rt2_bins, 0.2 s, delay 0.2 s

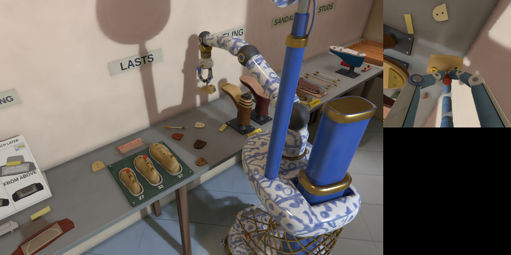R 664 171 230, 3 -3 -100, 97 23 2, 11, tips 0 -13 146, 11 6 146, -13 7 146. Base. Camera -667 616 922, 78 -20 -59, -28 -96 -5

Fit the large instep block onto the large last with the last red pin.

0 128 128 128 128 128 128 226 128 128 128 128 128 128 129 128 127 118 158 128
